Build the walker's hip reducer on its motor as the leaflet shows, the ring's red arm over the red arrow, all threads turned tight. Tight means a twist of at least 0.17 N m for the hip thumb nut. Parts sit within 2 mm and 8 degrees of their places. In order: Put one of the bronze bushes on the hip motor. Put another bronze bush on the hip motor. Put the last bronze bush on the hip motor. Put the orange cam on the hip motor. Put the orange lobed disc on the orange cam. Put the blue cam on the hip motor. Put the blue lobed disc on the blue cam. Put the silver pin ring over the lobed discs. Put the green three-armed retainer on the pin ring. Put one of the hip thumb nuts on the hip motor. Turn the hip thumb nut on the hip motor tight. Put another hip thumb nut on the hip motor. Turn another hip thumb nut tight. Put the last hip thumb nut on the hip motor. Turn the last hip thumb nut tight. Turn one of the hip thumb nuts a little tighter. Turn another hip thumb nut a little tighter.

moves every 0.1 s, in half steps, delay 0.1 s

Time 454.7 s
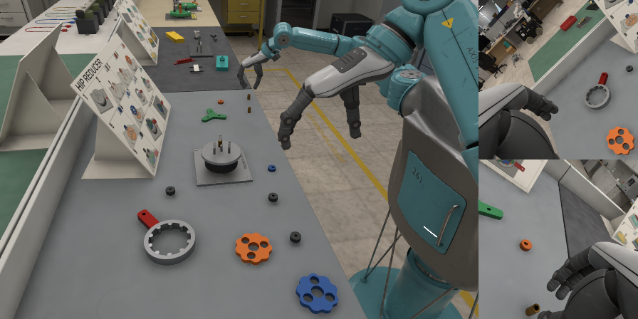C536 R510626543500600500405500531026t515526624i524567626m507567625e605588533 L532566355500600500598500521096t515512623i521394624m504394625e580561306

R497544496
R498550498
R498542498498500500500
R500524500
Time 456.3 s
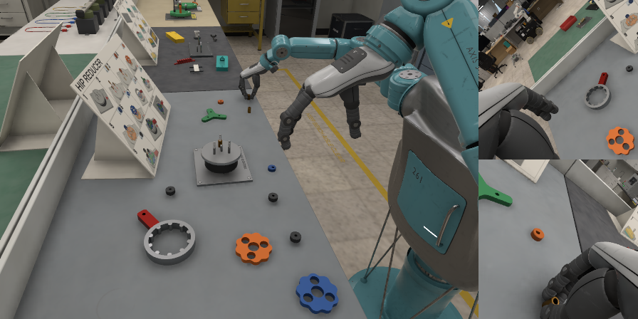C536 R510637543500600500405500531005t515535625i525554626m507555626e606588533 L532566355500600500598500521096t515512623i521394624m504394625e580561306

Rt501510497i499497498m499497498
Rt501508498
Rt501505499i499497499m500498499
hold
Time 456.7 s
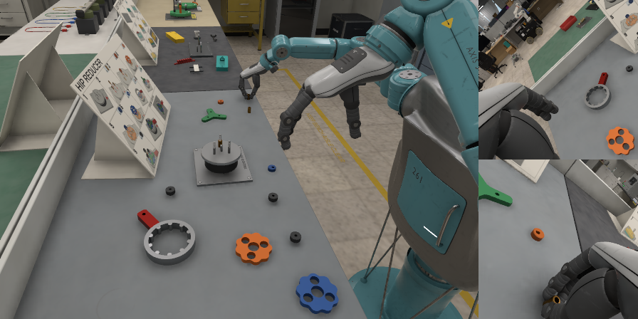C536 R510637543500600500405500531003t515537624i524554625m506555625e606588533 L532566355500600500598500521096t515512623i521394624m504394625e580561306

hold
R500476498
R498452490
R492434463
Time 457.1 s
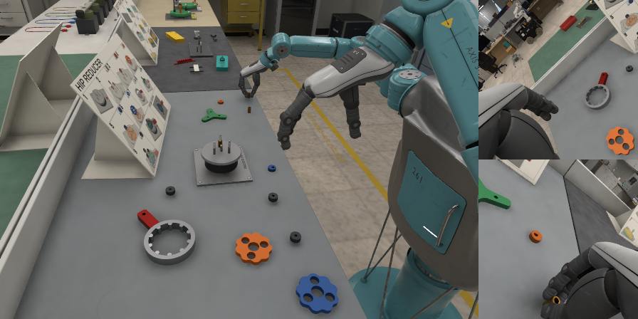C536 R510632542500600500405500531004t515536624i524554625m507555625e605588533 L532566355500600500598500521096t515512623i521394624m504394625e580561306

R485426436500502500500
R478422413500504500500
R477428397500506498500
R474442385500506498500t501506498m500497499
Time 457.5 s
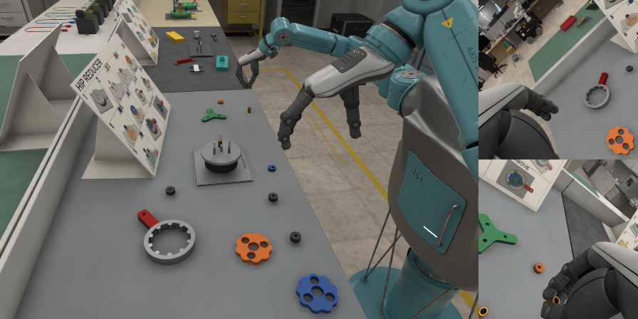C536 R506618527500600500406500533004t515536624i524554625m507555625e601588532 L532566355500600500598500521096t515512623i521394624m504394625e580561306

R471462377500506500500t501507498i499496499
R470480371500508500500t501508497m499496498
R469492369500508500500e414498460
R469498368500506500500t501507498e413496452
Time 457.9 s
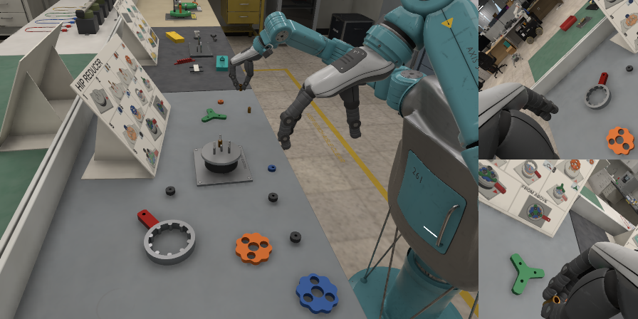C536 R500611497500600500408500539003t515537624i524554626m506555625e580589524 L532566355500600500598500521096t515512623i521394624m504394625e580561306

R471500367500506500500m500496498e408496439
R471502367500506498500e408498429
R471500369500506500500e412494420
R471502369500506500500e419494412
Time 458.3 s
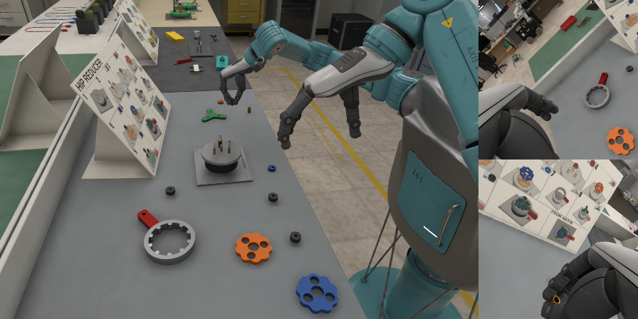C536 R494610468500600500410500543003t515537624i524554626m506555625e561588510 L532566355500600500598500521096t515512623i521394624m504394625e580561306

R469502369500506500500
R471500375500506500500
R474500381500506500500
R477502397e464476415
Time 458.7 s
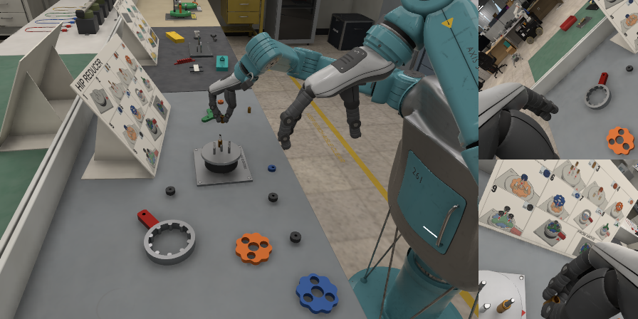C536 R488611441501600500412501548003t515537624i524554626m506555625e547587487 L532566355500600500598500521096t515512623i521394624m504394625e580561306

R483506418500502502500e479474435
R489512447
R492518469
R496514489t500506498m500497499
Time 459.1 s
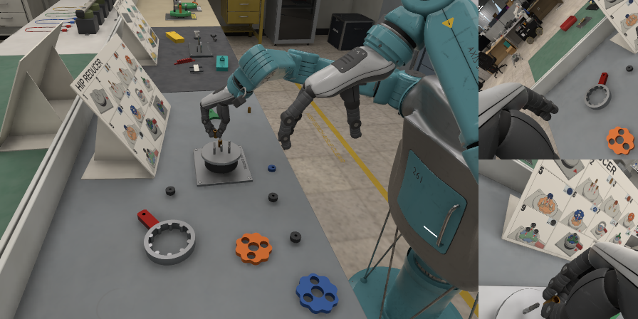C536 R485613428500600501413500549003t516537624i524554626m506555625e543584477 L532566355500600500598500521096t515512623i521394624m504394625e580561306

Rt500505498
hold
R500500500t500505499
hold
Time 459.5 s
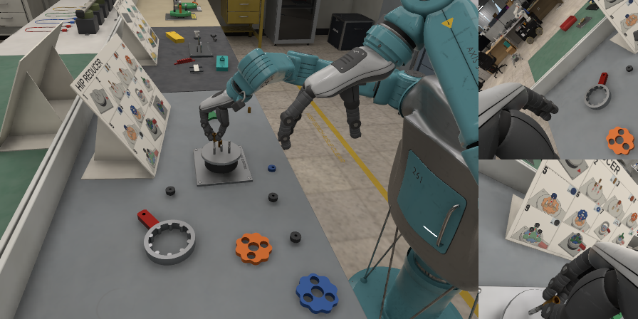C536 R485614428500600500412500548003t515536624i524553626m506555625e543584477 L532566355500600500598500521096t515512623i521394624m504394625e580561306

R498502500
R498502500498502500500
R498504500
R498508500
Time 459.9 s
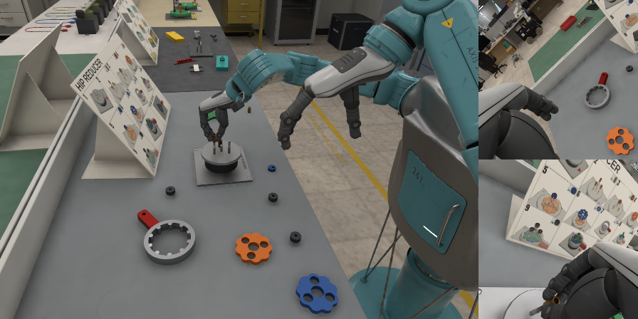C536 R484614428500600499413500549003t515536624i524553626m506555625e543585477 L532566355500600500598500521096t515512623i521394624m504394625e580561306

R500510502
R500510502
R500510500
R500512498
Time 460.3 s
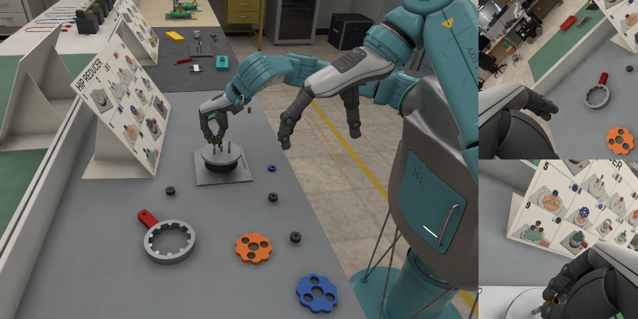C536 R484616428500600499413500549003t515536624i524553626m506555625e543586477 L532566355500600500598500521096t515512623i521394624m504394625e580561306

R500512500
R500512500
R500512500
R500512500
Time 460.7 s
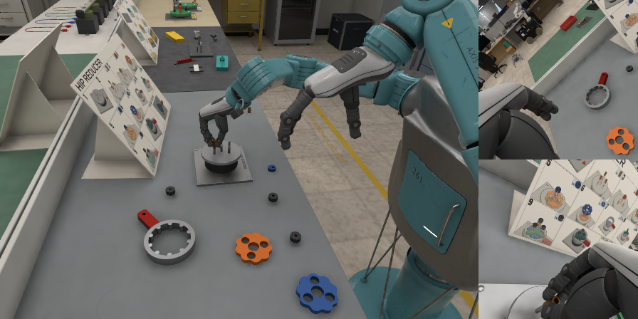C536 R484619428500600499413500549003t515536624i524553626m506555625e543587477 L532566355500600500598500521096t515512623i521394624m504394625e580561306

R500510500
R500510500
R500512500
R500512500t501506498m500498499
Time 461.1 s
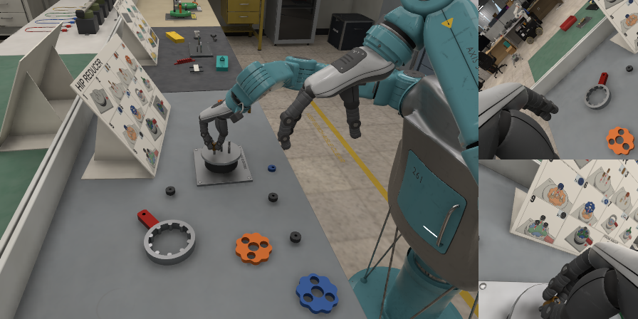C536 R484621428500600499413500549003t515536624i524553626m506555625e543588478 L532566355500600500598500521096t515512623i521394624m504394625e580561306

R500510500
R500510500
R500512500
R500510500
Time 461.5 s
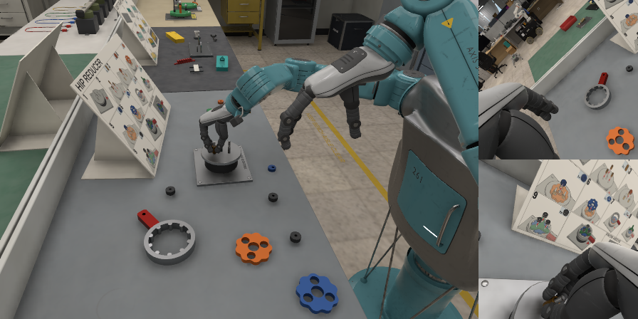C536 R484624428500600500413500549003t515536624i524553626m506555625e543590478 L532566355500600500598500521096t515512623i521394624m504394625e580561306

R500506500
hold
hold
Rt501503499i500499499m500499499
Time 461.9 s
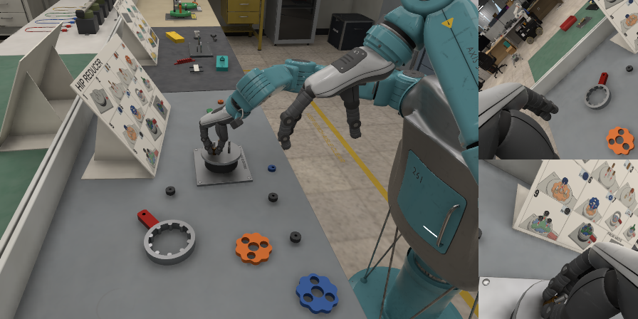C536 R484624428500600499413500549003t515536624i524553626m506555625e543590478 L532566355500600500598500521096t515512623i521394624m504394625e580561306

Rt500499500i500499500m500500501
Ri500501500m500501500
Rt500499500i500502500m500502500
Rt500498500i500503500m500503500
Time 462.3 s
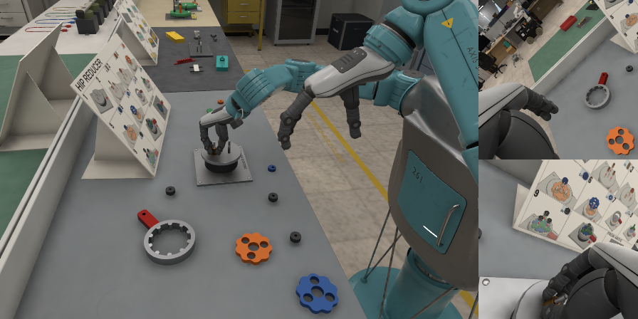C536 R484625428500600499413500549006t515535624i524555626m506557625e543590478 L532566355500600500598500521096t515512623i521394624m504394625e580561306

Rt500497500i500503500m500503500
Rt500497500i500503500m500503500
Rt500499500i500505500m500503500
hold
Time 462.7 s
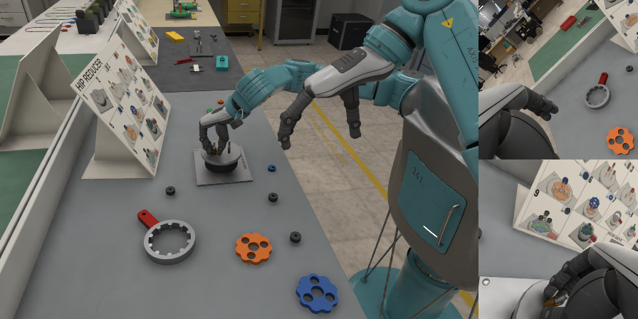C536 R484625428500600499413500549013t515532624i524559625m506560625e543590478 L532566355500600500598500521096t515512623i521394624m504394625e580561306

hold
hold
hold
R500478500
R500454502t500497500i500503500m500503500
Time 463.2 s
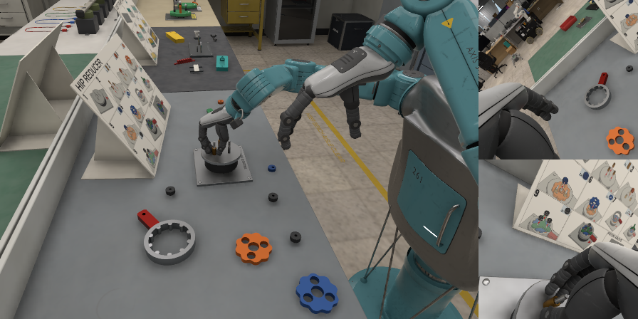C536 R484624428500600500413500549014t515532624i524561626m506562626e543590478 L532566355500600500598500521096t515512623i521394624m504394625e580561306

R505438515502496500500t500494500i500506500m500506500e504464509
R512440536502490500500
R520460567500476500500
R527486592500462498500
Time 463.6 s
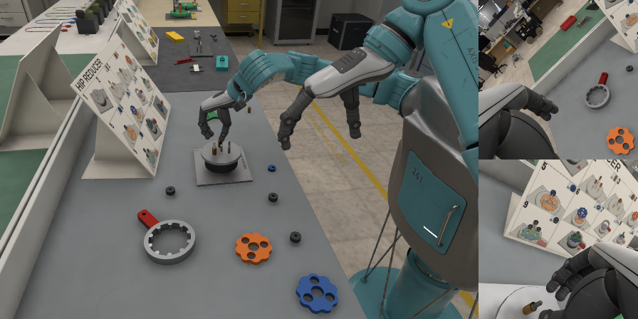C536 R486613432500600500411500546024t515528624i524566626m506566626e544585481 L532566355500600500598500521096t515512623i521394624m504394625e580561306

R533504612500450498500
R536512617500440498500
R537514621500432500500
R537514623500428500500
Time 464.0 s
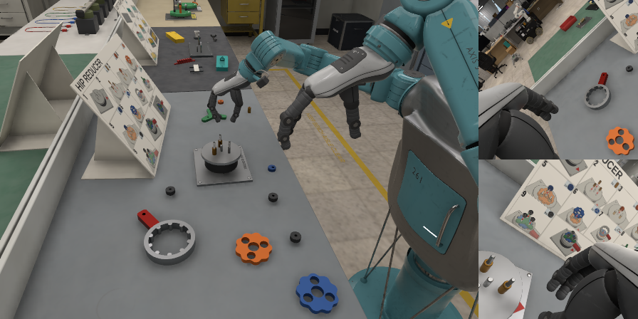C536 R493613457500600500400500506026t515526624i524567626m506567626e564589513 L532566355500600500598500521096t515512623i521394624m504394625e580561306

R537514623500426498500
R537514623500426498500
R535514623500428500500
R535514623500430500500
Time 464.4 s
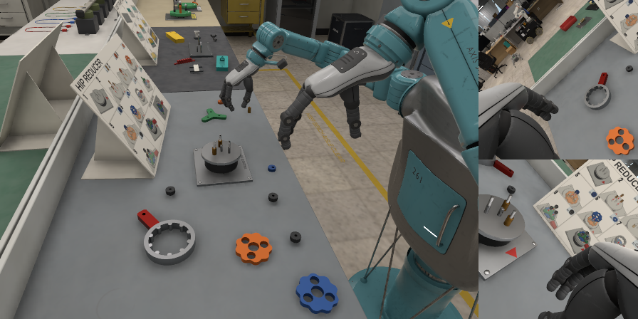C536 R501616484501600500412501453026t515526624i524567626m506567626e584590526 L532566355500600500598500521096t515512623i521394624m504394625e580561306

R534514616500438500500
R531516604500448500500
R526520587500462500500
R520526569502474498500
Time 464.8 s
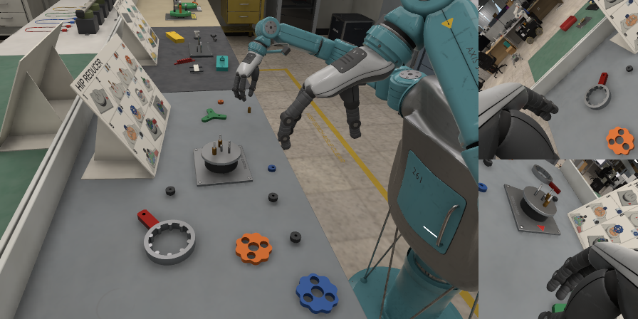C536 R508619508500600500438499421026t515526624i524567626m506567626e588590528 L532566355500600500598500521096t515512623i521394624m504394625e580561306

R512532540502486498500
R505532513
R500522502502500500500
R500508500
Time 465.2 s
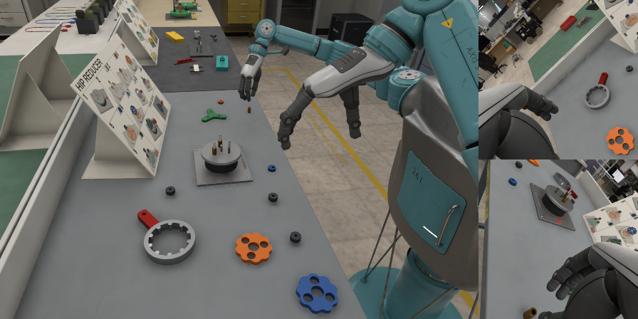C536 R510625515500600500446500416026t515526624i524567626m506567626e589591528 L532566355500600500598500521096t515512623i521394624m504394625e580561306

hold
hold
R500514500
R500528500
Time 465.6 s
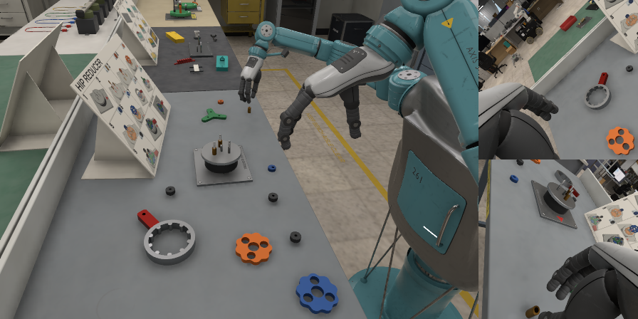C536 R510627515500600500445500416026t515526624i524567626m506567626e589591528 L532566355500600500598500521096t515512623i521394624m504394625e580561306

R502538500
R500540500
R500536500
R500528500
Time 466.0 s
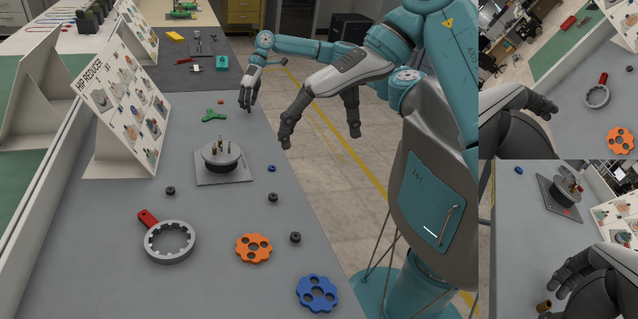C536 R510635515500600500445501416026t515526624i524567626m506567626e590592529 L532566355500600500598500521096t515512623i521394624m504394625e580561306

R500514500
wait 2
Rt501502501i500496500m500497500
Rt501505500i500494500m500494500
Ri500494500
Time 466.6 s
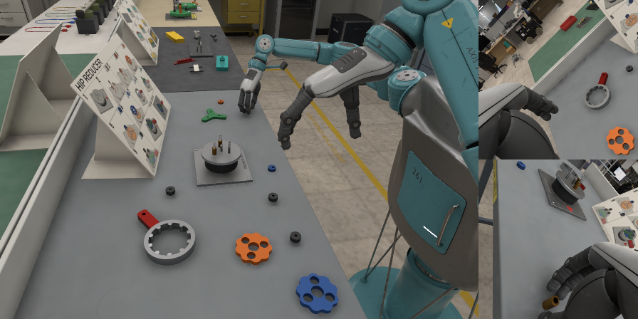C536 R510637515500600500445501416024t515527625i524565626m506566626e590592529 L532566355500600500598500521096t515512623i521394624m504394625e580561306

Rt500505500i500494500m500494500
Rt500504500i500494500m500494500
Rt500504500i500494500m500494500
Rt500505500i500493500m500494500
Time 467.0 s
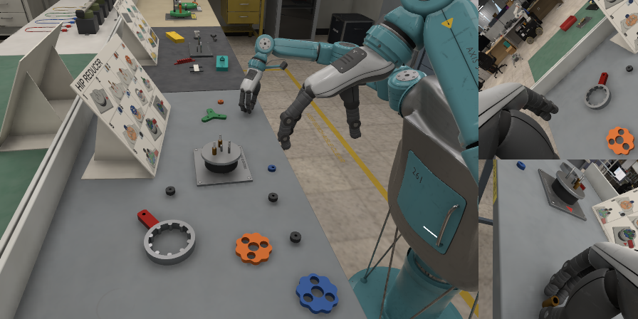C536 R510637515500600500445501416010t515533624i524558626m506558626e590592529 L532566355500600500598500521096t515512623i521394624m504394625e580561306

Rt500505500i500493500m500494500
Rt500501499i499498499m500499499
Rt500505498i498497498m500498498
Rt501510496i498497497m500497497
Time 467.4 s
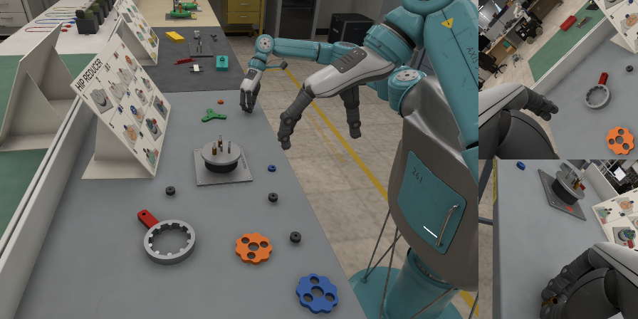C536 R510637515500600500445501416005t515534625i524553626m506554626e590592529 L532566355500600500598500521096t515512623i521394624m504394625e580561306

Ri499497498
hold
Rt501507498i499496499
Ri499495499m499496498
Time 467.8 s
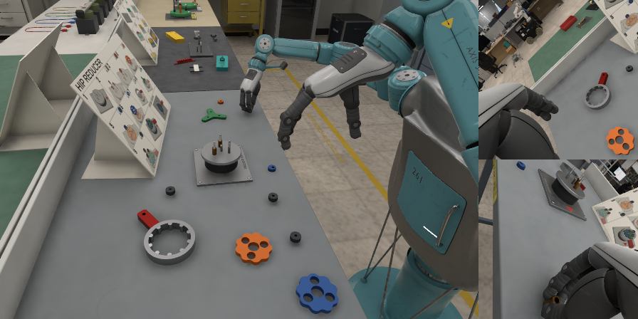C536 R510637515500600500445501416003t515537624i524554625m507555625e590592529 L532566355500600500598500521096t515512623i521394624m504394625e580561306

hold
hold
R500478498
R498452492
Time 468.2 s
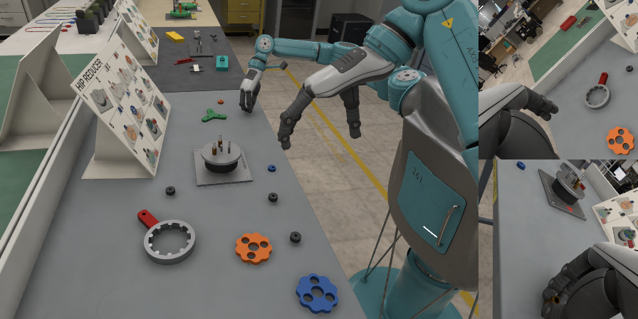C536 R510636515501600500445501416003t515537624i524553626m506555625e590592529 L532566355500600500598500521096t515512623i521394624m504394625e580561306

R496430470t500504499i499497499m500497499
R491418447
R484416422500498500500
R480422402500496500500
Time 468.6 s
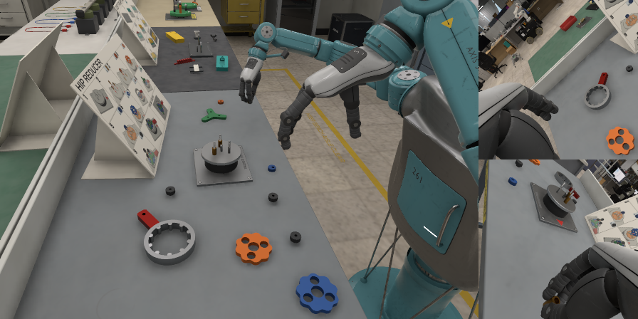C536 R509621507500600501445501416003t515536624i524553626m506554625e586591527 L532566355500600500598500521096t515512623i521394624m504394625e580561306

R479444386
R477468376498498500500
R476486370498496500500e447500468
R475496368e443500463
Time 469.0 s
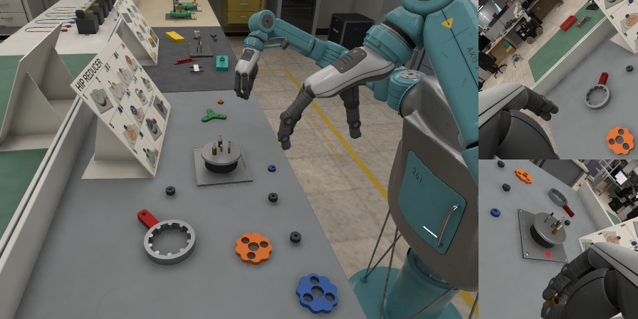C536 R505611485500600500447500415003t515536624i524553626m506554625e577591523 L532566355500600500598500521096t515512623i521394624m504394625e580561306

R475500366498496502500e440504455
R475502368t501506498e439500449
R476500374500496500500t501507498
R478498382t501508498i499496498
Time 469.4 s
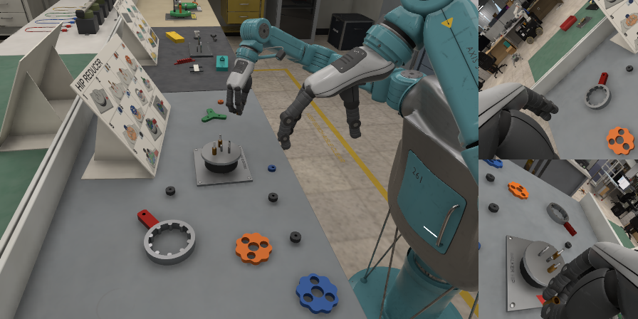C536 R499610454500600500450500414003t515536624i524554626m506554625e561591509 L532566355500600500598500521096t515512623i521394624m504394625e580561306

R481502398498498500500m500496499
R485504417i499495498
R489512445m500496498
R494518469
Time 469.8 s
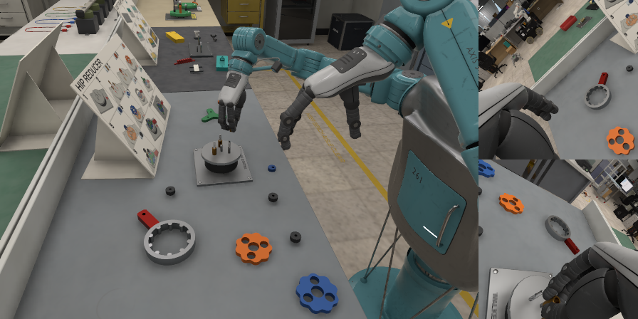C536 R496611435500600500451500413003t515537624i524553625m506554626e554591500 L532566355500600500598500521096t515512623i521394624m504394625e580561306

R498514488
hold
hold
hold
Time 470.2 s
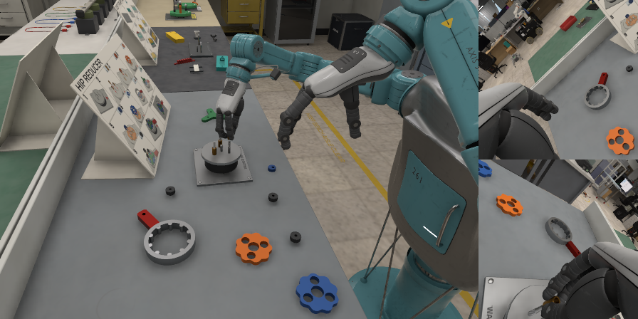C536 R495613430500600500451500413002t515537624i524553625m506554625e552592498 L532566355500600500598500521096t515512623i521394624m504394625e580561306

R500502500
R500502498
R500504498
R500508500
R500510500
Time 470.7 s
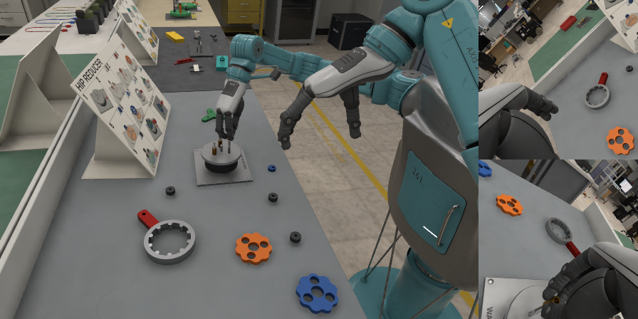C536 R495614430500600500451500413002t515536624i524553625m506554625e552592498 L532566355500600500598500521096t515512623i521394624m504394625e580561306

R500510500
R500510500
R500510502
R500510500
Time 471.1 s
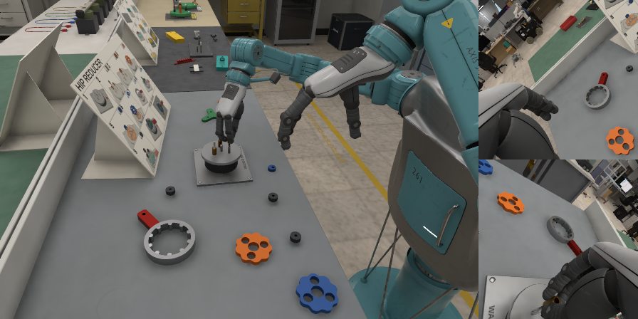C536 R495616430500600500451500413002t515536624i524553625m506554625e553594499 L532566355500600500598500521096t515512623i521394624m504394625e580561306

R500510500
R500512500
R500512500
R500510500
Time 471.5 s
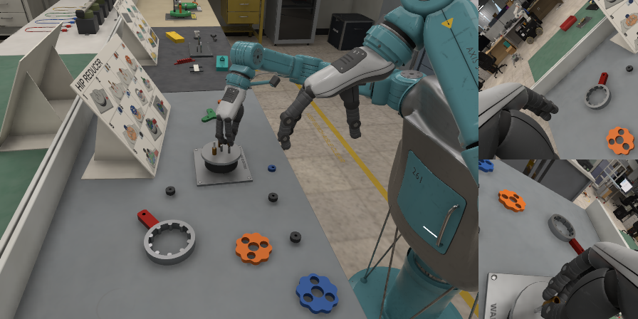C536 R495618430500600500451500413002t515536624i524553625m506554625e553595499 L532566355500600500598500521096t515512623i521394624m504394625e580561306

R500510500
R500510500
R500510500
R500510500
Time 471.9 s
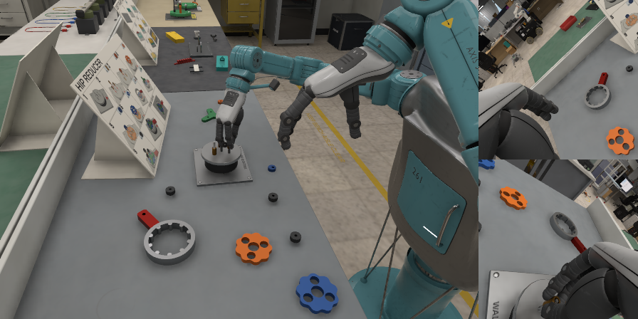C536 R495620430500600500451500413002t515537624i524553625m506554625e553595499 L532566355500600500598500521096t515512623i521394624m504394625e580561306

R500512500
R500512500
R500510500
R500510500
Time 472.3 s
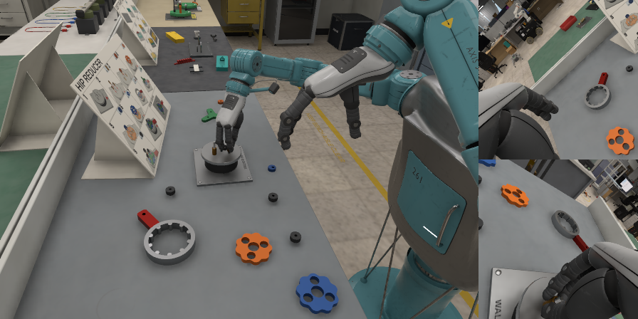C536 R495623430500600500451500413002t515537624i524553625m506554625e553597500 L532566355500600500598500521096t515512623i521394624m504394625e580561306

R500510500
hold
hold
hold
